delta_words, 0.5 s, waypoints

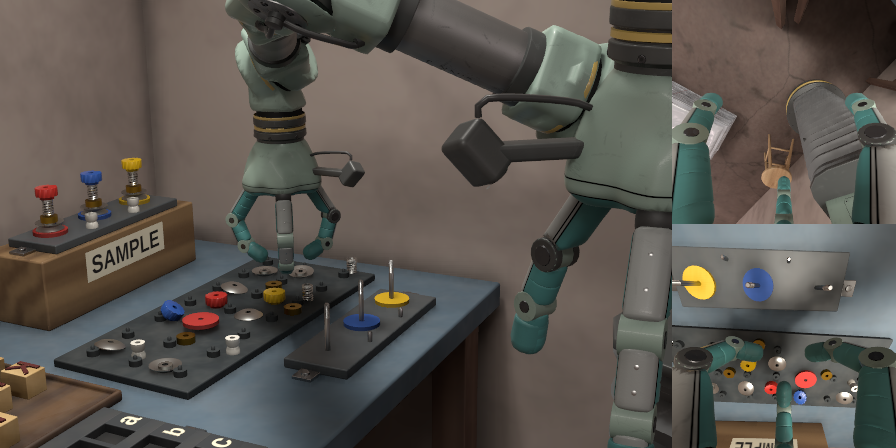R -68 377 1147, 1 100 0, -83 1 -56, 50, tips 0 -33 134, 29 16 133, -28 16 134. L 147 210 447, 0 100 0, -59 0 81, 142, tips 0 82 147, 71 -41 147, -71 -41 147. Base. Camera 468, -1 28 96, 100 2 0

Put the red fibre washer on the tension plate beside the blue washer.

R left 104 down 23 away 2 ccw 34t500499500i500500500m500500500 L right 0 tipaway 0 B500500500
